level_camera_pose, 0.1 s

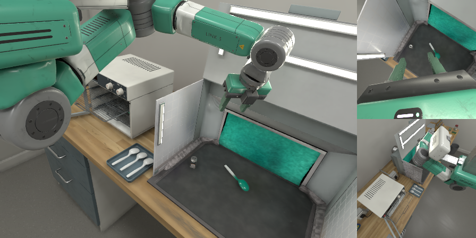R 194 303 554, -8 90 42, 99 3 12, 58. Camera 645, 5 54 84, 100 -10 0
R549576389492590542599503512058

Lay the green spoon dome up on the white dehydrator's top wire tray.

R556585385486585550597501525047
